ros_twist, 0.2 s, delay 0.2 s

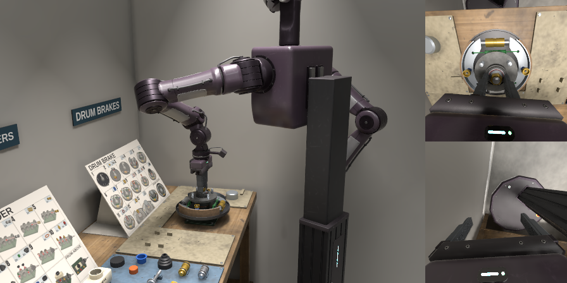R 26 -233 727, 0 -1 -100, -71 71 -1, 110. L 305 196 981, -1 0 -100, -37 93 0, 34. Base. Camera -675 1167 1502, 67 -71 -24, -73 -68 -2

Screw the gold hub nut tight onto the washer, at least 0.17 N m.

right_twist: {linear: {x: 0.000, y: 0.000, z: 0.000}, angular: {x: 0.00, y: 0.00, z: 0.00}}
right_gripper: {position: 0.110}
left_twist: {linear: {x: 0.001, y: 0.001, z: -0.001}, angular: {x: -0.01, y: 0.00, z: 2.04}}
left_gripper: {position: 0.034}
cmd_vel: {linear: {x: 0.000, y: 0.000}, angular: {z: 0.00}}
